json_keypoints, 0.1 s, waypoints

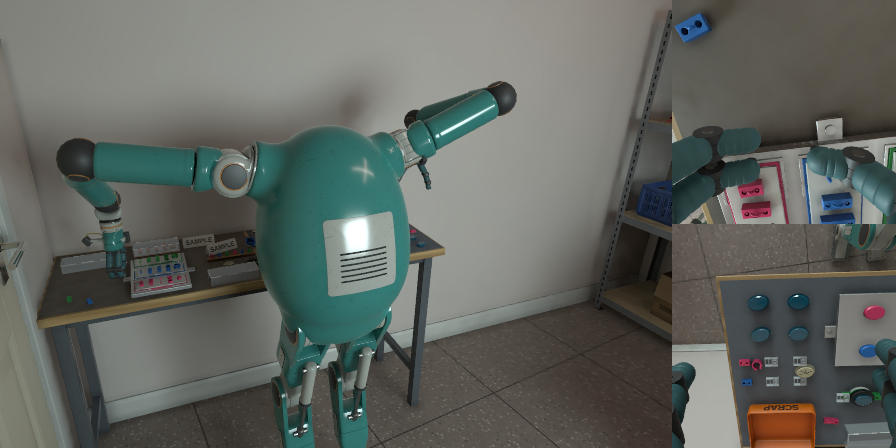R 251 -422 221, 0 -1 -100, 0 100 -1, 126, tips 0 -75 146, 12 74 147, -12 74 147. L 307 534 47, 1 -2 -100, 98 -20 2, 29, tips 0 23 129, 12 -23 131, -12 -23 131. Base. Camera -1089 453 722, 85 -37 -38, -40 -92 1
{"right": {"points": [250.6, -421.1, 340.7, 250.8, -495.2, 221.3, 250.9, -349.1, 220.1], "thumb": [0.0, -74.9, 145.6], "index": [11.5, 73.7, 146.7], "middle": [-11.5, 73.7, 146.7]}, "left": {"points": [305.1, 536.6, 166.9, 331.0, 529.2, 47.4, 282.7, 539.0, 46.5], "thumb": [0.0, 23.5, 129.5], "index": [11.5, -22.8, 130.7], "middle": [-11.5, -23.1, 131.1]}, "base": [0.0, 0.0, 0.000]}

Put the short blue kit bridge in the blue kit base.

{"right": {"points": [251.1, -422.5, 340.0, 251.2, -495.4, 219.9, 251.4, -349.3, 220.0], "index": [11.5, 73.6, 146.8], "middle": [-11.5, 73.6, 146.8]}, "left": {"points": [269.0, 597.5, 161.6, 295.9, 594.7, 42.1, 246.0, 599.7, 41.2], "thumb": [0.0, 23.4, 129.5], "index": [11.5, -22.2, 130.4], "middle": [-11.5, -22.9, 131.1]}, "base": [0.1, 0.0, 0.000]}
